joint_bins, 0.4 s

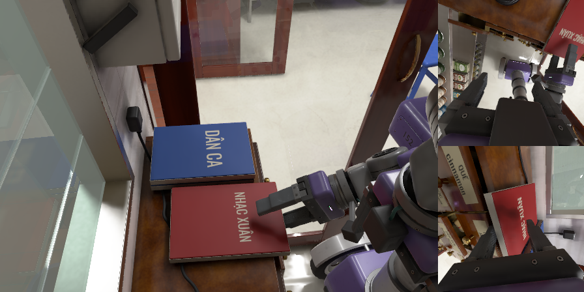R joints -75 86 -46 130 32 -41 132, 467 -30 18, 87 -12 -48, 47 -6 88, 62. L joints -12 16 -2 114 -23 56 24, 399 158 194, 0 0 -100, 0 -100 0, 94. Torso joints 387. Camera 608 289 595, -10 -66 -74, -98 20 -4

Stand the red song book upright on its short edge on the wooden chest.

124 113 118 133 120 136 123 168 128 128 128 128 128 128 128 255 128
